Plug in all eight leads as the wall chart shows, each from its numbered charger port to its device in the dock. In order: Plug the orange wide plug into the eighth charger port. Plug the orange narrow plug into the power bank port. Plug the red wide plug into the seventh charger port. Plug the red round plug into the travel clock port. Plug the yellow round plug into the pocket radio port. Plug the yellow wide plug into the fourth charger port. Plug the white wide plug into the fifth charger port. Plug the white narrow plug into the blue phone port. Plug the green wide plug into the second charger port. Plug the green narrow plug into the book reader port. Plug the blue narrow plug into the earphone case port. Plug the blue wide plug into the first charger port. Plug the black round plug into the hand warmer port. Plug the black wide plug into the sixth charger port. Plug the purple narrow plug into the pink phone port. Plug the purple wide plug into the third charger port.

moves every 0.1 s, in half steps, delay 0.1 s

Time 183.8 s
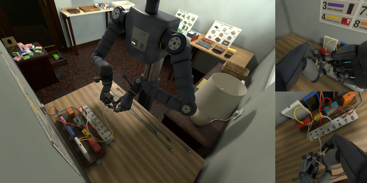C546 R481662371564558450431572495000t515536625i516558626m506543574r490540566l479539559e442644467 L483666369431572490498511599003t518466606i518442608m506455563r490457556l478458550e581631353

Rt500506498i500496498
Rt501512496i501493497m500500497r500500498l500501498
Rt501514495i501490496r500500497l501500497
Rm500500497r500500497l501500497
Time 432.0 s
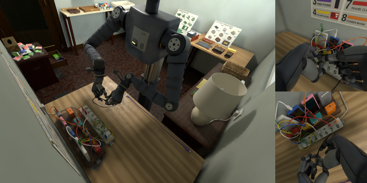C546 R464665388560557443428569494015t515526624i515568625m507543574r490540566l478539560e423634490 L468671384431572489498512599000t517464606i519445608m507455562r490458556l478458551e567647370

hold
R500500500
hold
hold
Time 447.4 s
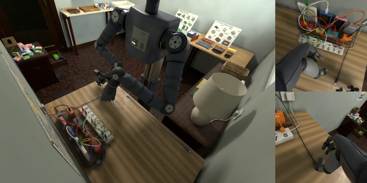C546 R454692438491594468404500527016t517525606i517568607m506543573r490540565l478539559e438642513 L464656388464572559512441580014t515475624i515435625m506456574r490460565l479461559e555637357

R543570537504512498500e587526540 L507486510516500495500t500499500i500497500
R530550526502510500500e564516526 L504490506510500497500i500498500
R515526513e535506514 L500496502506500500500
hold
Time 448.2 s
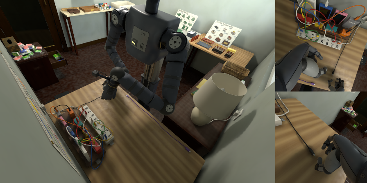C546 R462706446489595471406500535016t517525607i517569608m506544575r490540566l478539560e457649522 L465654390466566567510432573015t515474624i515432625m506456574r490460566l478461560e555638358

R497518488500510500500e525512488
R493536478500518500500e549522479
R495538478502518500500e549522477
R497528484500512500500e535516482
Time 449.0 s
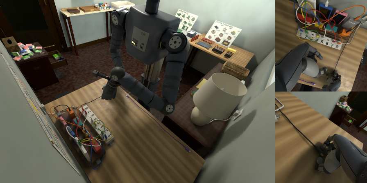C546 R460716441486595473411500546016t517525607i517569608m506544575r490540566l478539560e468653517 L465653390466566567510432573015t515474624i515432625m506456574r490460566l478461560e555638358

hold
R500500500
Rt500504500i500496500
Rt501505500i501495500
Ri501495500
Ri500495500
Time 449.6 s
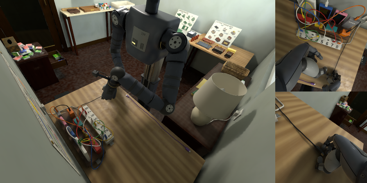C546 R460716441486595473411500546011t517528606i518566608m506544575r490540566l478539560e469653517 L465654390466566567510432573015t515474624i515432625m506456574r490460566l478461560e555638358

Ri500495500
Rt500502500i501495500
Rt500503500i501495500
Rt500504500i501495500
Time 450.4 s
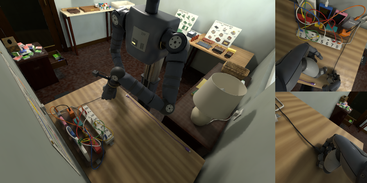C546 R460716441486595473411500546001t518534607i519555609m506544575r490540566l478539560e469653517 L465653390466566567510432573015t515474624i515432625m506456574r490460566l478461560e555638358

Rt501511493i502489492m500500497
Rt501507497i501494496m500500497r500500497l501500497
Rt501504498i499495497m500500497r500500497
Rm500500497r500500497l501501498
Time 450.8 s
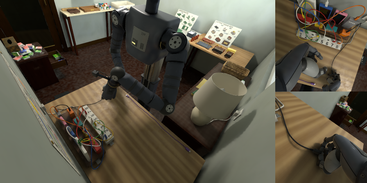C546 R460716441486595473411500546000t517535605i521554607m506544571r490540563l479539557e469653517 L465654390466566567510432573015t515474624i515432625m506456574r490460566l478461560e555638358

Rt502505498m500500497r500500497l500500498
R500500498508492497500m500500497l500500498
R498498498516484495500t501503498i501497498m500500497r500501497l500500498
R498498498522478493500m500500497l500501498
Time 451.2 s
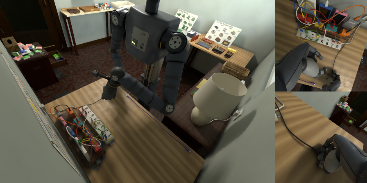C546 R461716441487596475410499544000t518535606i519554607m506544567r490540560l479539554e468653516 L465653390466566567510432573015t515474624i515432625m506456574r490460566l478461560e555638358

R498500498523476490500m500500497
R498500498525474490500t500505498i501494497m500501498r500501498l500501499
R498496498523474490500
R500490498520480493500
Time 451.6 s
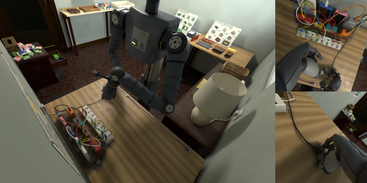C546 R460716441496599490404499528000t518535606i519555607m506544564r490541557l479540552e464653514 L465653390466566567510432573015t515474624i515432625m506456574r490460566l478461560e555638358

R500482498514484495500m500500499r499502499l500501499
R500472496502488494500
R498466496491490491500e473486518
R496466496485488485500
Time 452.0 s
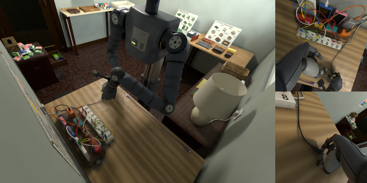C546 R460712441501600499401501516000t518535606i519554608m506545563r490543556l478542551e461653513 L465654390466566567510432573015t515474624i515432625m506456574r490460566l478461560e555638358

R494466496479484479500
R496462494476482477500
R495458492476482477500
R495458488476482477500
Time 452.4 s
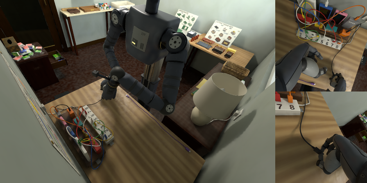C546 R460704439515598486401516504000t518535606i519554608m506545562r490543556l478542551e453647521 L465654390466566567510432573015t515474624i515432625m506456574r490460566l478461560e555638358

R495460484474482476500
R494460476474482478500t501506498i501494497e452458529
R494460468474482478500
R493460456476482477500t501507497i501493496 L504504502499506508500
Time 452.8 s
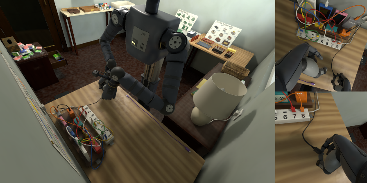C546 R460696435534590473406532487000t518535606i519554608m506545562r490543556l478542551e444639529 L465654390466566567510432573015t515474624i515432625m506456574r490460566l478461560e555638358

R493462446476480477500t501508496i501491495 L510508503497514516500
R492464438476480477500t502509495i502490494 L516514503496518524500
R492466436476482477500t502511494i503489493 L518514505494520528500
R492466434474482476500t502512494i503488493 L518516505494522528500
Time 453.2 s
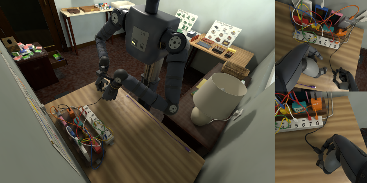C546 R459687424553577465416543467000t518535606i519554608m506545562r490543556l478542551e436634527 L466655391465564568523436573015t515474624i515432625m506456574r490460566l478461560e562638358

R492466434474482476500 L516516505496522528500
R490468437476482477500 L514516505496522528500
R492470440479484479500 L514514505496520526500
R493476450481488483500 L512512503497516522500
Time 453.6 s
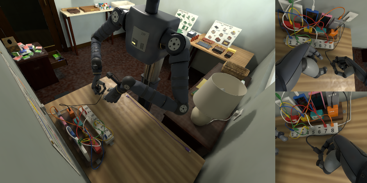C546 R459679410570560461429549449000t518535606i519554608m506545562r490543556l478542551e430632521 L470658392463560571547446570015t515474624i515432625m506456574r490460566l478461560e576638359

R496484464487492489500 L510508503497512516500
R497490482494496494500
R500496496498498498500e492494495
hold
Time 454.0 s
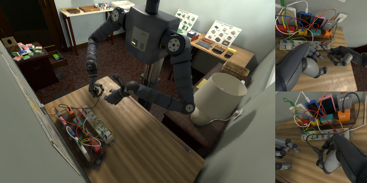C546 R458675402578550461438550440000t518535606i519554608m506545562r490543556l478542551e427632516 L472660393463557573559454566015t515474624i515432625m506456574r490460566l478461560e583636359

hold
hold
L487508509502504500500
L473518520504506498500
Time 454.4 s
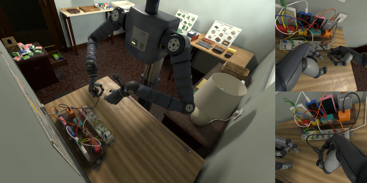C546 R458675402578550461438550440000t518535606i519554608m506545562r490543556l478542551e426631516 L472660393463557573559454566015t515474624i515432625m506456574r490460566l478461560e583636359

L469526522504508498500
R498500500 L471528516504508498500
L470528502504506498500
L469524488504506498500
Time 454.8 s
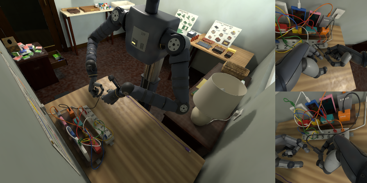C546 R458675402578550461438550440000t518535606i519554608m506545562r490543556l478542551e426631516 L466665397468555577562451561015t515474624i515432625m506456574r490460566l478461560e576639361

L471518488
L474510496
L482504505
L488498507
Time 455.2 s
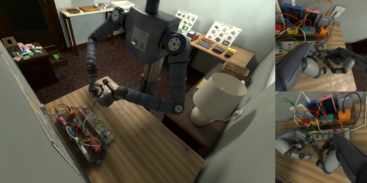C546 R458675402578550461438550440000t518535606i519554608m506545562r490543556l478542551e426631516 L460669395471554579563449558015t515474624i515432625m506456574r490460566l478461560e570641361

hold
L500498502
hold
hold
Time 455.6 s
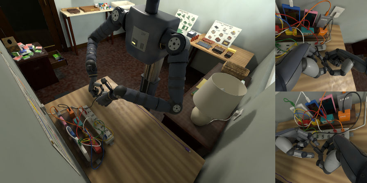C546 R458675402578550461438550440000t518535606i519554608m506545562r490543556l478542551e426631516 L458668396470554578563450559015t515474624i515432625m506456574r490460566l478461560e568641362

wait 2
L500500500
Lt500497500i500502500
L498504502504500500500t500495500i500504500
L494506506508502499500t500495500e494498496
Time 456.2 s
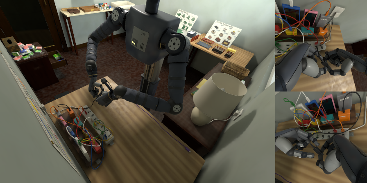C546 R458675402578550461438550440000t518535606i519554608m506545562r490543556l478542551e426631516 L458669396470554579563450559014t515473624i515433625m506456574r490460566l478461560e568641362

L493506509510502499500t500496500i500504500
L494504504508500499500t500496500i500504500
L498504504506500500500t500496500i500504500
L500502502t500496500i501504500
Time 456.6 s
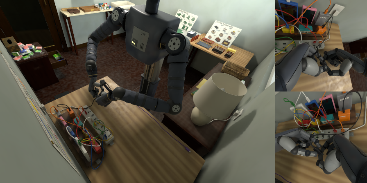C546 R458675402578550461438550440000t518535606i519554608m506545562r490543556l478542551e426631516 L457669397471550582563446555005t515468624i515438625m506456574r490460566l478461560e567641361

Lt499500500i501505500
Li500505500
Lt500501500i500505500
Li500505500
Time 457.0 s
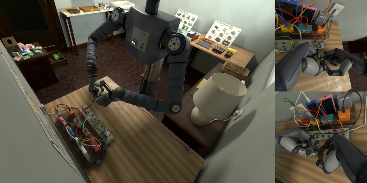C546 R458675402578550461438550440000t518535606i519554608m506545562r490543556l478542551e426631516 L457670398471549583564445554002t515466625i516443626m506456574r490460566l478461560e567641362

hold
Lt500493498i501505498
Lt501488497i502509496m500500497r500500497l501500498
Lt501485496i502512495
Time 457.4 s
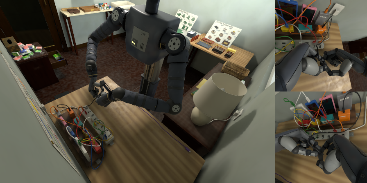C546 R458675402578550461438550440000t517535606i519553608m506545562r490543556l478542551e426631516 L457670398471549582564445554001t515467625i516446626m506456574r490460566l478461560e567641362

Lm500500497r500500497l501500497
Lm500500497r500500497
Lm500500497r500500497l501500498
Lm500500497r500500497l500500498
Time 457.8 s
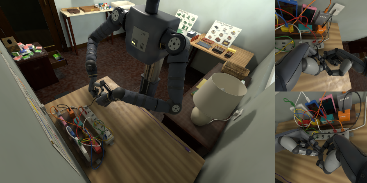C546 R458675402578550461438550440000t517535606i519554608m506545562r490543556l478542551e426631516 L457670398471549583564445554000t515465625i516446625m506456570r490460562l479461556e567641362

Rt501510495i502491494
Rt501504498i501496498 Lm500500497r500499497l500500498
Rt500499500i500501500
Rt500498500i500502500 Lm500500497r500499498l500499498
Rt500496501i499503500
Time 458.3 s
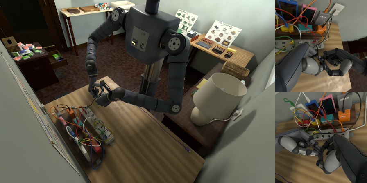C546 R458675402578550461438550440000t517535606i519554608m506545562r490543556l478542551e426631516 L457670398471549583564445554000t515465625i516446625m506456566r490459558l479461553e567641362

Rt500495501i499504500
Rt499491499i498514499m500499505r500499502l500499501 Lm500499498r499499499l500499499
Rt499491500i498516499m500498507r500498506l501498505
Rt500495500i499510499m500499509r500498504l500499504
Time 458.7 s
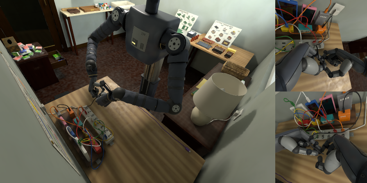C546 R458675402578550461438550440009t517528607i518561608m506544564r490543556l478542551e426631516 L457670398471549582564445554000t515465624i516446626m506456563r490459557l478459552e567641362

Rt500499500i500502500m500500506r500497504l501499506 Lr500498499l500499499
Rm500501504r500498504
Rl501499504
R498502502 L500498498
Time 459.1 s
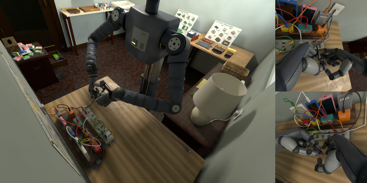C546 R458675402578550461438550440018t517524607i517570608m506543573r490539562l479539558e426631516 L457670398471549582564445554000t514465624i516446626m506455562r490457556l478458551e567641362

R485512517m500500501r500501502 L501496484
R468522536500502504500 L502494468498500498500
R464518534499508514500 L498498470488500499500
R471506522498514524500 L493502480478502501500
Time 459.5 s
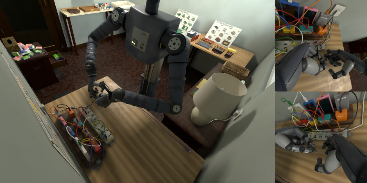C546 R455678406577551461437549440018t517524606i517570608m506544574r490540565l479539560e425629519 L457669394471549582563445555000t514465624i516446626m506455562r490457556l478458551e567640360

R475500512498516528500 L489506489470504502500
R470498508498518530500 L485510489466504500500
R466498508496518530500 L481512487464504500500
R462500508496518532500 L479514485466504502500
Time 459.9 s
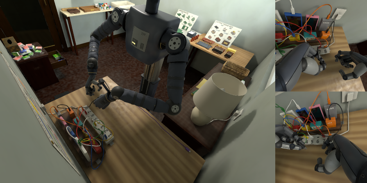C546 R448679409561563452423535447018t517524606i517570608m506544574r490540566l479539560e430630525 L455671390473565571565457563000t514465624i516446626m506455562r490457556l478458551e564639359

R462500508498518532500 L479516485466504502500
R464500508498518530500 L481516487464504500500
R464500508498520530500 L481516487464504500500
R462500508498520532500 L479516485464504502500
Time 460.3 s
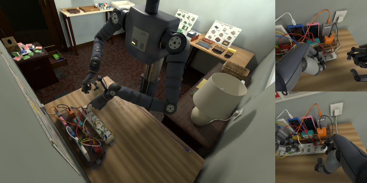C546 R439679410539573444411514457018t517524606i517570608m506544574r490540566l479539560e437635528 L451675387475581554567475570000t514465624i516446626m506455562r490457556l478458551e559640360

R462500508498518532500e540522503 L473524480464504502500
R462502508496518532500e540522501 L466532474464504500500
R462504506496518530500 L462538472466504500500
R464502506498518530500 L464540472468502502500
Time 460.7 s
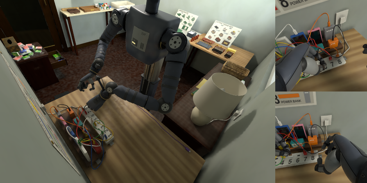C546 R430679412513578439405492469018t517524606i517570608m506544574r490540566l479539560e446639529 L445680381476592532569494572000t514465624i516446626m506455562r490457556l478458551e552641362

R466500506498518530500 L473544478476502502500
R468502508498516528500 L483550487484502501500e483504513
R474502506497512522500 L492550495490500501500
R484502503499510514500 L498546498494500500500
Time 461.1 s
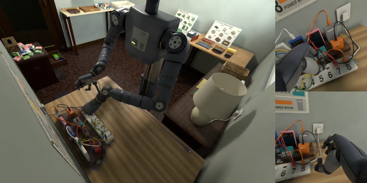C546 R421679413489577437406471481018t517524606i517570608m506544574r490540566l479539560e455644528 L439690376476596515571507570000t514465624i516446626m506455562r490457556l478458551e547642365

R492500501501506508500 L500530500
L500512500
hold
hold
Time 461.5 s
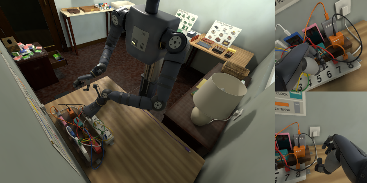C546 R419679413481576438408464485018t517524606i517570608m506544574r490540566l479539560e458646527 L439697375476596512571509570000t514465624i516446626m506455562r490457556l478458551e546643367

hold
hold
L500508502502496496500
L498514504503494492500
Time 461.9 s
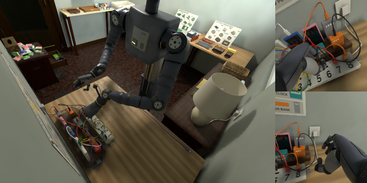C546 R419679413481576438408464486018t517524606i517570608m506544574r490540566l479539560e458646527 L439697376476596513571508570000t514465624i516446626m506455562r490456556l478458551e546643367

L498514504
L498512502500498498500
L502512500
L502510500
